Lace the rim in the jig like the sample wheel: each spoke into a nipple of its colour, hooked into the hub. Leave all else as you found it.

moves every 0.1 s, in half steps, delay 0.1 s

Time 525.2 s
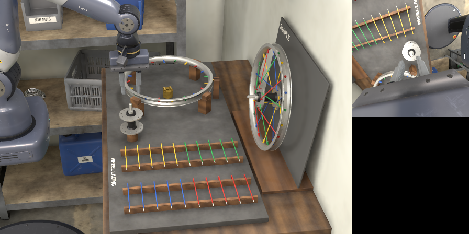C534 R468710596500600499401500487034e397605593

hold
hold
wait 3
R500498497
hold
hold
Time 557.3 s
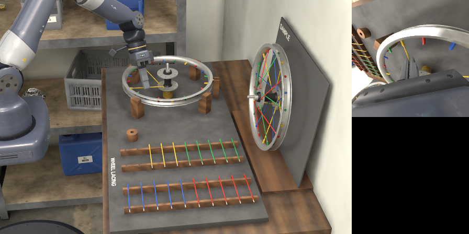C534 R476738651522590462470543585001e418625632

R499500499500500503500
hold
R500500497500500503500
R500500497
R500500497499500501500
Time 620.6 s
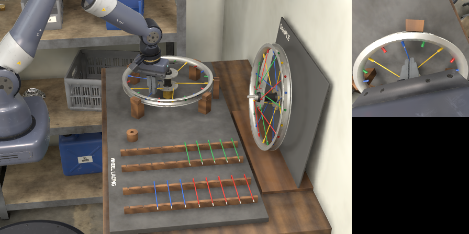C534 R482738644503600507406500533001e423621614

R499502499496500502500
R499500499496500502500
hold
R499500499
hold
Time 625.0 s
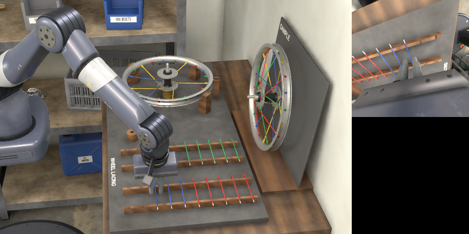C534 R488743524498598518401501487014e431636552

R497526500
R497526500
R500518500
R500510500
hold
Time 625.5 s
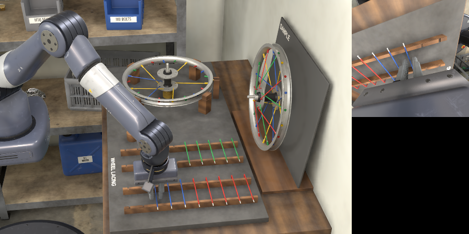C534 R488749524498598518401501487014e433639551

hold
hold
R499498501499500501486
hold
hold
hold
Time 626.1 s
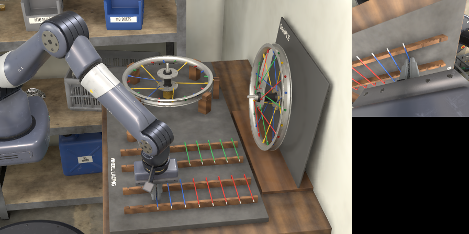C534 R488749524498598517401500487002e433639551

R497490500
R497472503
R499462518500494497500
R502462542498482496500
R504468572497468494500
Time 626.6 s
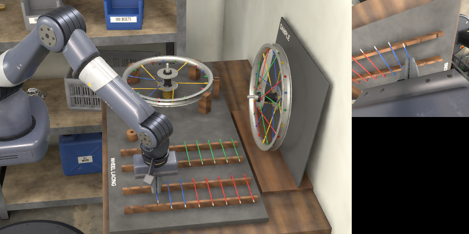C534 R489743527498599517401501483001e432636553

R507468599497454492500
R507470616495442490500
R506470623494434489500
R506470623494430489500
R507468621493426490500
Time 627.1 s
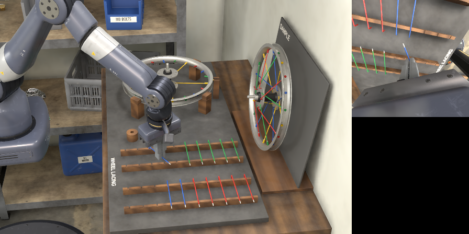C534 R491735556499599511423507437001e429625569

R509466620494424492500
R507466619493420493500
R506464620493418493500
R507464619491418495500
R507464619491416497500
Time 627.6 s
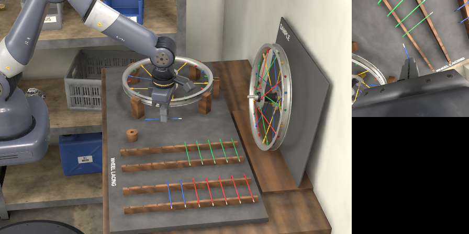C534 R494726589501600503487503401001e424618588

R509464620491414497500
R507468619493416499500
R507468619492416500500
R509470620490416502500
R507474621492416503500
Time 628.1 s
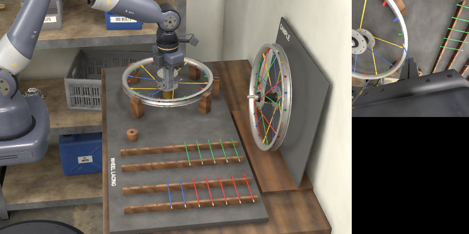C534 R496717623502600495563495423001e422618604

R507482621490420505500
R509486623490422505500
R509494620492426506500
R509506620493428507500
R508524614493438507500
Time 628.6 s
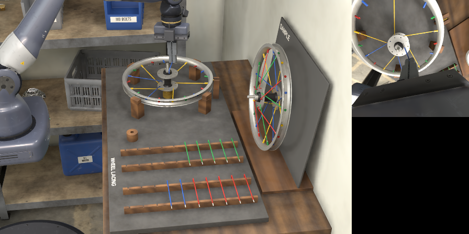C534 R499714660503599487600496493001e428629625

R507542607492446506500
R506560585496460504500
R504572558497474503500
R503568530499486501500
R499556513
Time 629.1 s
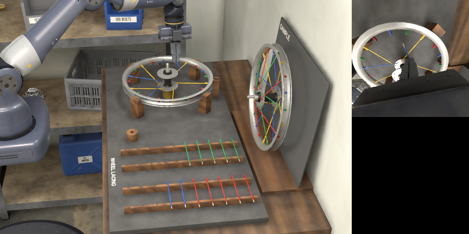C534 R501729680504598482596501526001e434645639

R500534503501498499500
R499514499
hold
hold
hold
hold
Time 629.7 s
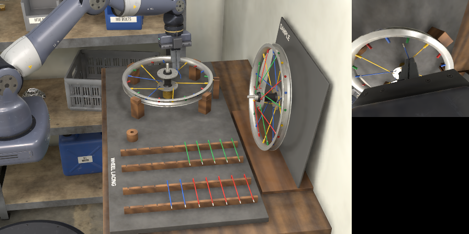C534 R501735681505598483596500528001e435650641

hold
R500498494
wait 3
R497498497
R494498495
R490500496
R487500496501500501500
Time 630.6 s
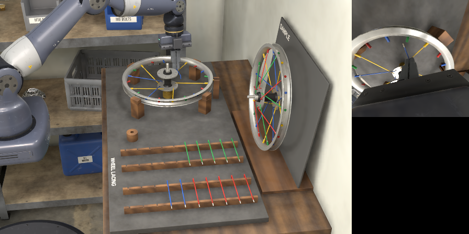C534 R501735681505598483596500528001e435649641

R487502496
R490502496503500500500
R490502496
R488500495
R487500496
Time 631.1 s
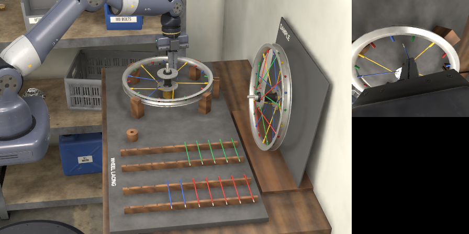C534 R498736680504599484596500528001e434647640

R487502496
R489502498503500500500
R489502498
R489500498503500500500
R489500500503500500500
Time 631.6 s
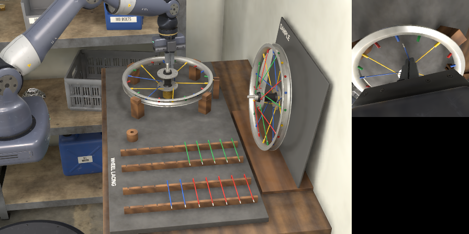C534 R495737680504599485596500528001e432644640

R490500502503500500500
R493500502
R497498503
R497498503
R496500504501500501500
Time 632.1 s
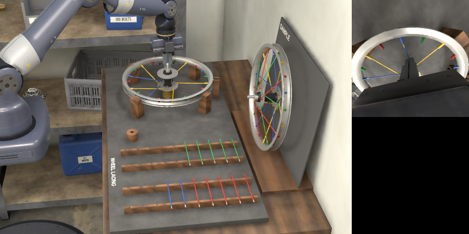C534 R494738681504599487596500528001e431643640

R496498504
R496498504503500500500
R496500504
R497500503503500500500
hold
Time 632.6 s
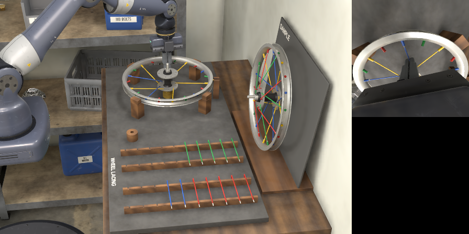C534 R493738683504599489596499528001e431643640

R499500499501500501500
R498500496501500501500
R498500496503500500500
R498500496503500500500
R499500499503500500500
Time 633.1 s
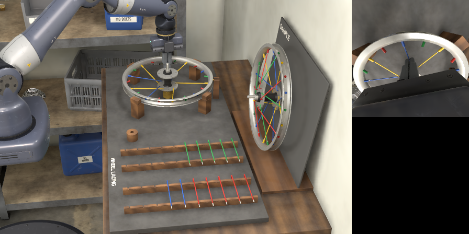C534 R493738683503600491596500528001e431643640

R500500497504500501500
R498500496506500503500
R498500496504500501500
R498500496504500501500
R498500496504500501500
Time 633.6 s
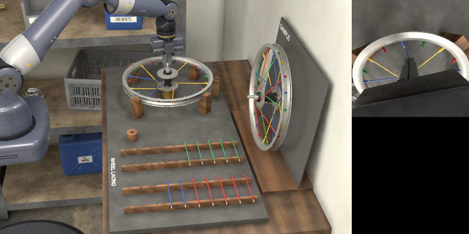C534 R493739683502600494596500528001e432642639

hold
hold
R497498497500500500513
hold
hold
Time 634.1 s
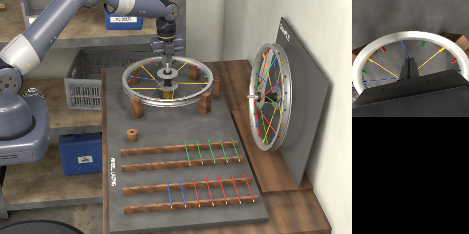C534 R493739683501600496596500528012e432642638

hold
R499494499
R500476497
R498454493500502500500
R499430477501508499500
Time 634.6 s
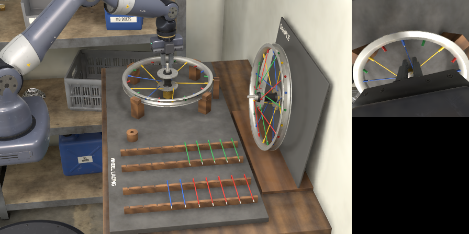C534 R493737683501600496596500528014e432641638

R499418460501516499500
R500420435501530499500
R501434408501542501500
R503452391503552500500
R503466382501562499500
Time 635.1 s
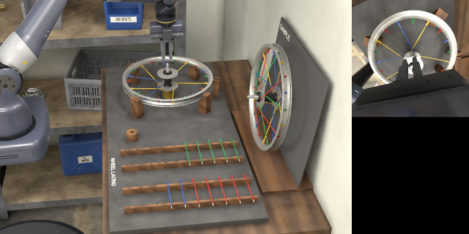C534 R493718669501600497600499507014e426628627

R502480377501568499500
R502490377503572500500
R501496375503578500500
R501500375503582500500
R502504377503582500500
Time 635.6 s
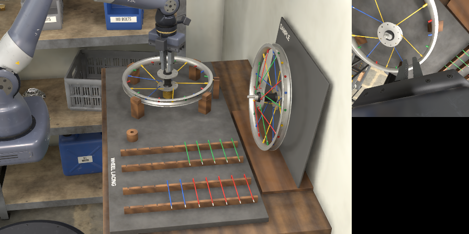C534 R494713636501600499583499444014e421618609

R502508377501584501500
R502510377503584503500
R504512378503586503500
R504514378503586503500
R502518377503586503500
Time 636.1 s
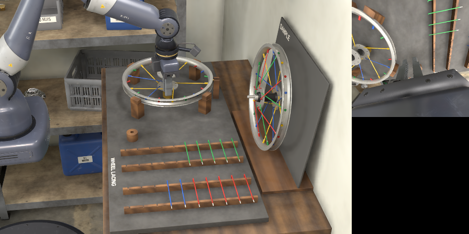C534 R495715603500600502517502402014e421616595

R502518377500584503500
R503518380500582503500
R504520378502580504500
R504522378502578504500
R504524381502572504500
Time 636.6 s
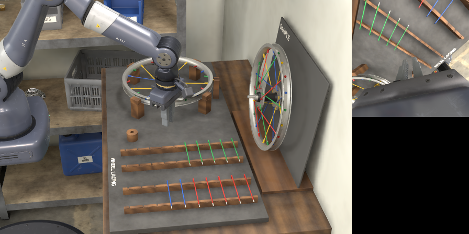C534 R496721569500600505442504419014e424619581

R503526382502568504500
R503532382502564504500
R503540385500558503500
R502552404500546503500
R501560425500534503500
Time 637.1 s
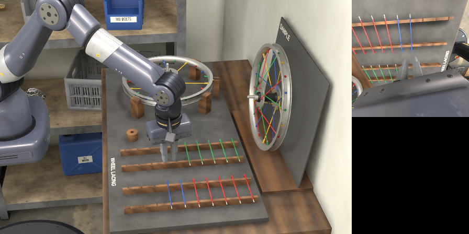C534 R497729537500600507405502469014e430628564

R501558455499520501500
R499550477497510500500
R498528493
R500508500500500500500
hold
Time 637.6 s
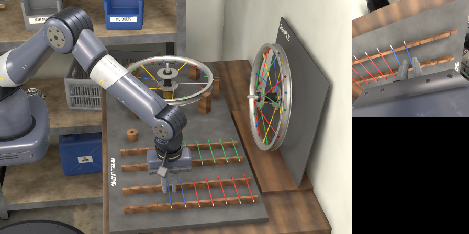C534 R498743525499600507401500487014e435638556

hold
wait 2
R497498503
hold
R497500503
hold
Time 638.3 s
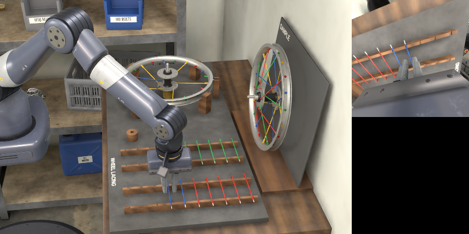C534 R498743525499600507401500487014e435638556

R499498501
hold
R499504501
R499516501
R497524500
R499524499
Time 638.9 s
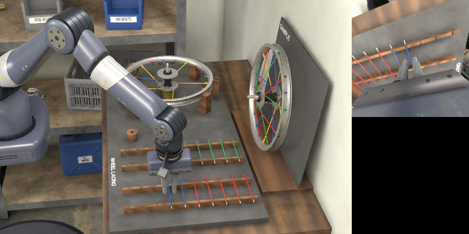C534 R498745526499600507401500487014e436639555

R500516500
hold
hold
R497498500
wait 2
R499498501500500500486
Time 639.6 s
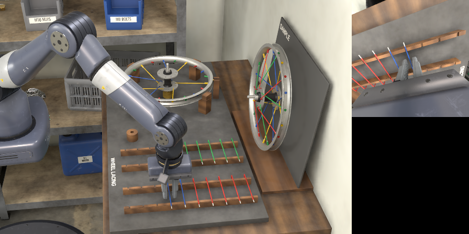C534 R498749525499600507401500487014e437641555

hold
hold
hold
R497498500
R497484500
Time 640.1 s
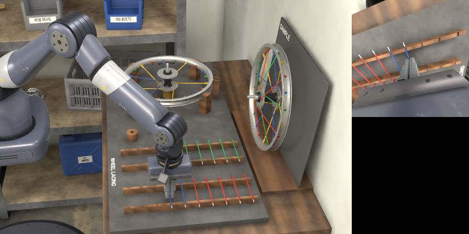C534 R498749526499600507401500487001e437641555

R499468504
R502460524499494499500
R503464549499484499500
R506470579499474499500
R511474603499464499500
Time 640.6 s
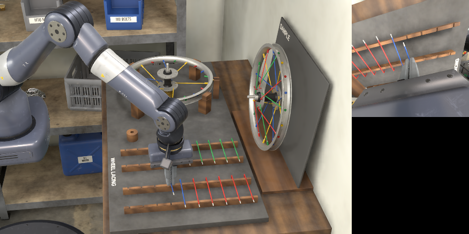C534 R499740536499600506403501476001e435634562

R513476616499456499500
R512478620499450499500
R512476623499446499500
R512476623499444499500
R512478620499444499500
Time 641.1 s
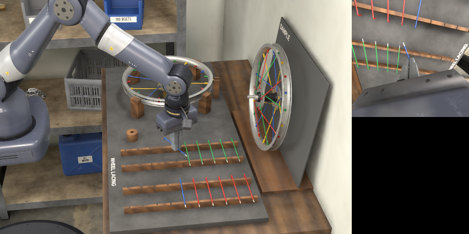C534 R502734565498600504421501438001e435628576

R512478620500442500500
R514476620500440500500
R513478618500440500500
R511480617500440500500
R512480620500438500500
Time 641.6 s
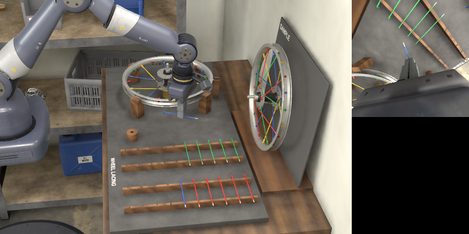C534 R506729598497600501467500406001e435627592

R513482621500440500500
R513484621501442501500
R512488620500444503500
R512492620500446503500
R514500620501450501500
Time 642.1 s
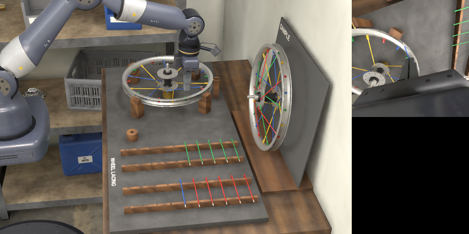C534 R510725632495600498522499402001e437632609

R514508614501454501500
R511522600501464501500
R507532580501472501500
R503538552500482500500
R501536525
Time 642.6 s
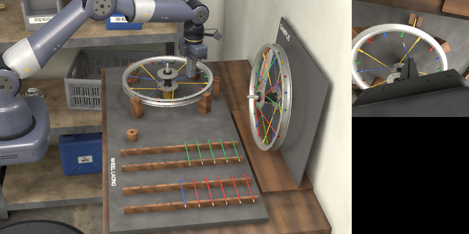C534 R514732660495600496556499417001e444648626

R502522507501498499500
hold
hold
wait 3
R498498496
R500498494
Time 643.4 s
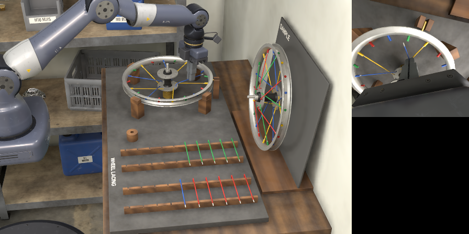C534 R514735661495600496556499417001e444650627

hold
hold
R497498497
hold
R496498502
R495500506
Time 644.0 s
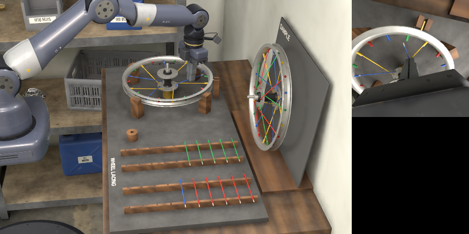C534 R514735660495600496556499417001e444650627

R495502509501500499500
R493502507
R493502507
R493502507
R495502509501500499500
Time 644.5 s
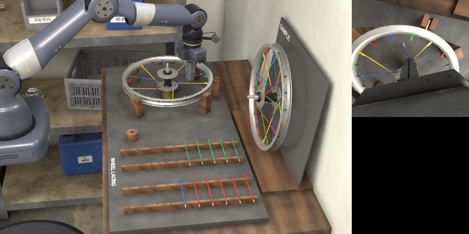C534 R513736663496600497556500417001e444650628

R495502506
R495502506
R495502509501500499500
R495502509
R496502507501500499500
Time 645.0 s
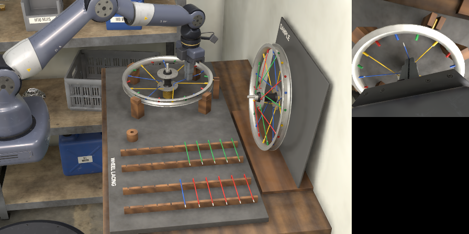C534 R512737666497600497556500417001e443650629

R499502507503500497500
R499500507
R502498504
R503498503
R504498501
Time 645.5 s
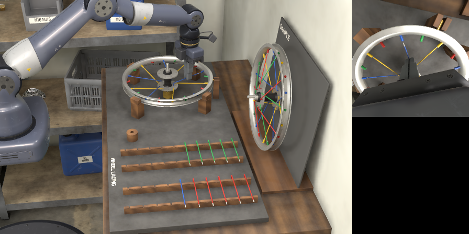C534 R512737668498600498556500417001e443650630

R504498501501500499500
R503500500
R503498500501500499500
R503498503501500499500
R503500503501500499500
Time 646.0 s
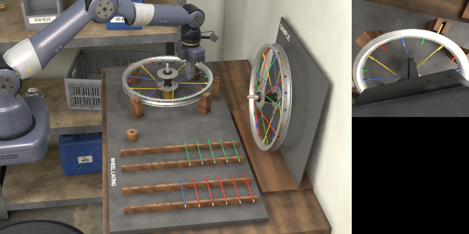C534 R513737668499600499556500417001e443651630

R500500500503500497500
hold
R498498496501500499500
R498500496501500499500
R497500497503500497500
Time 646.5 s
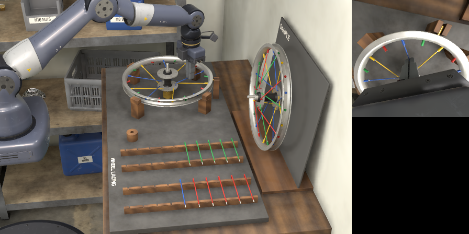C534 R514738669501600501556500417001e443650630

hold
R499500499501500496500
R499502499501500496500
R497500497504500496500
R497500497504500496500
